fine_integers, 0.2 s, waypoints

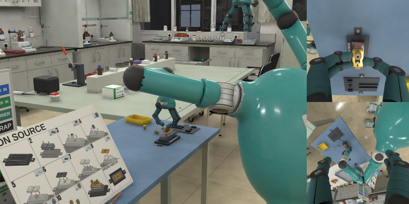R 283 64 507, -3 26 -97, -99 -14 -1, 126, tips 0 -75 146, 12 74 147, -12 74 147. L 387 336 70, 0 0 -100, 80 61 0, 18, tips 0 18 129, 12 -17 131, -12 -17 130. Base. Camera -1019 911 567, 91 -33 -24, -35 -94 -1
28321,6388,50710,-22329,19270,2837,12610,0,-7489,14558,1152,7364,14674,-1152,7365,14673,38662,33557,7025,-13934,-28150,10,1828,0,1841,12892,1152,-1726,13090,-1151,-1666,13019,0,0,0

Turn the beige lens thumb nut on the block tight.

28328,6381,50709,-22329,19271,2839,12610,0,-7487,14560,1151,7360,14675,-1152,7360,14675,38805,33839,7025,-6844,-30657,11,1848,0,1836,12894,1151,-1763,13074,-1152,-1635,12992,0,0,-1
